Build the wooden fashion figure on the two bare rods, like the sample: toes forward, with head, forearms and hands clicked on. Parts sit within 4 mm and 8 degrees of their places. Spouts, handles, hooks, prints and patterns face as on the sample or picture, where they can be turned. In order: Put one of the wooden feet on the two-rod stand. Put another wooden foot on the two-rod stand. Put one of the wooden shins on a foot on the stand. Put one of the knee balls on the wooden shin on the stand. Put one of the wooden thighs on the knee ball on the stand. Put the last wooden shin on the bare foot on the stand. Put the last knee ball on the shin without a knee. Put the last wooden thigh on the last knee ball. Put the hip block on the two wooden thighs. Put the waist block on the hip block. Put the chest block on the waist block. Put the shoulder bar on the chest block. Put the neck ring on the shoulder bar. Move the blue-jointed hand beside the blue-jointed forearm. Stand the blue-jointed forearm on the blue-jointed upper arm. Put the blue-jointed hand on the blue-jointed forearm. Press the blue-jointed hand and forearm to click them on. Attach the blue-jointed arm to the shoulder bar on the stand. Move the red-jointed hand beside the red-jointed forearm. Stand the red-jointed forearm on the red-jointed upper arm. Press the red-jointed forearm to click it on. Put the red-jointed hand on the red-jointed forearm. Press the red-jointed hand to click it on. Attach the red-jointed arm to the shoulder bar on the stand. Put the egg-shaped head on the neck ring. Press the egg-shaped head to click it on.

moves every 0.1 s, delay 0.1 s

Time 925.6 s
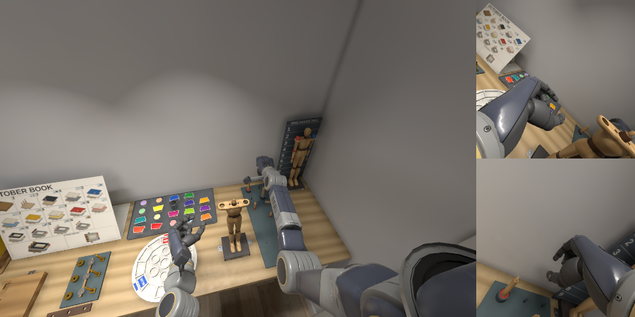C543 R525665409494588547489453587014t515526625i515567625m507544574r490540566l478539560e537628285 L466639324544534583588500453017t515476624i515431626m506457575r490460566l478461560e459624191

R500485499e498499500
R500493499e499499501
hold
hold
hold
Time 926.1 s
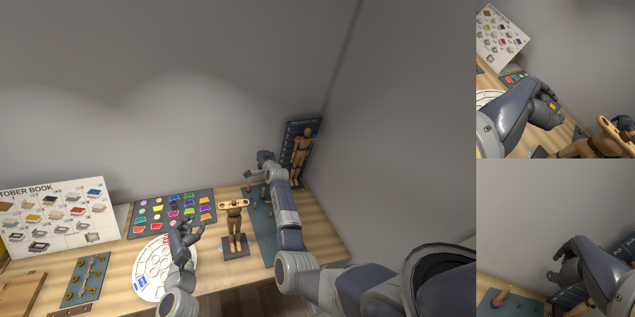C543 R525658409495588547489453588014t515526625i515567625m507544574r490540566l478539560e536628285 L466639324544534583588500453017t515476624i515431626m506457575r490460566l478461560e459624191

R503502496499500501500
R506504492497499503500
R511507487493499505500
R514510483491500507500
R517513480489500509500
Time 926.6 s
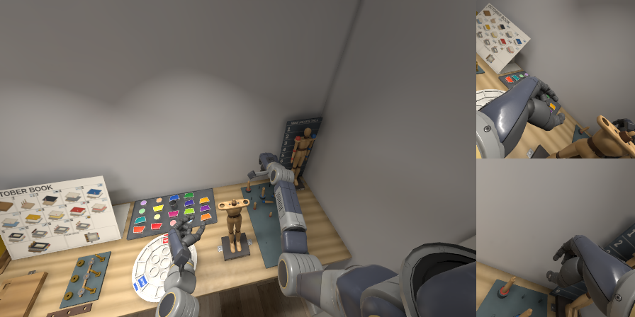C543 R528660405489591540491459591014t515526625i515567625m507544574r490540566l478539560e538629284 L466639324544534583588500453017t515476624i515431626m506457575r490460566l478461560e459624191

R519514477487499510500
R520514476487499510500
R520515476487499510500
R520516476486499510500
R520515477487499510500
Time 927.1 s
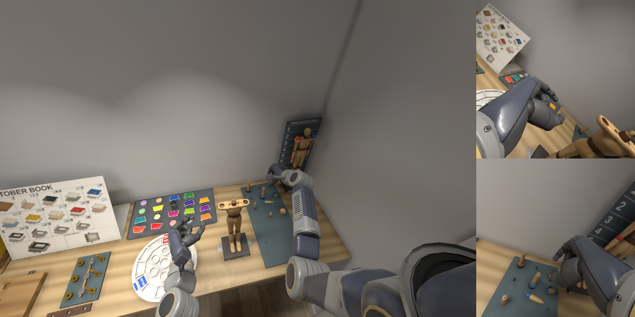C543 R538669392471594518496480598014t515526625i515567625m507544574r490540566l478539560e542631281 L466639324544534583588500453017t515476624i515431626m506457575r490460566l478461560e459624191

R518514480488499509500
R515512482489499507500
R511508487493500505500
R507505491496500503500
hold
